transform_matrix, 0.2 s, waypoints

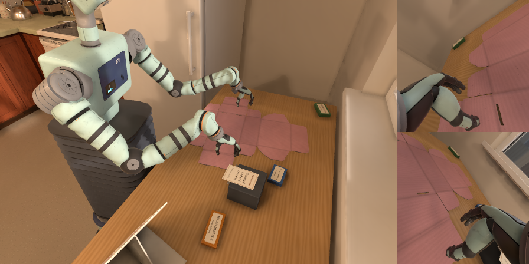R 562 -30 829, -2 0 -100, 97 23 -2, 58, tips 12 4 104, 19 76 106, 3 75 105. L 601 371 827, 0 -4 -100, -87 -49 2, 59, tips 11 -3 104, 19 -75 106, 3 -75 105. Base. Camera 621 -710 1497, -20 75 -63, 97 24 -2
right matrix: -0.226 0.974 -0.022 0.562 0.974 0.226 0.001 -0.030 0.006 -0.021 -1.000 0.829; gripper: 0.058; thumb: 0.012 0.004 0.104; index: 0.019 0.076 0.106; middle: 0.003 0.075 0.105
left matrix: 0.488 -0.873 -0.003 0.601 -0.872 -0.488 -0.035 0.371 0.029 0.020 -0.999 0.827; gripper: 0.059; thumb: 0.011 -0.003 0.104; index: 0.019 -0.075 0.106; middle: 0.003 -0.075 0.105
base: 0.000 0.000 0.000

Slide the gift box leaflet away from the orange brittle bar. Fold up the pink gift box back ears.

right matrix: -0.209 0.965 -0.157 0.577 0.978 0.205 -0.039 -0.011 -0.006 -0.162 -0.987 0.824; index: 0.018 0.074 0.106
left matrix: 0.558 -0.820 -0.132 0.612 -0.830 -0.550 -0.091 0.389 0.002 0.160 -0.987 0.822; gripper: 0.060; thumb: 0.012 -0.004 0.105; index: 0.018 -0.075 0.106
base: 0.000 -0.001 0.001
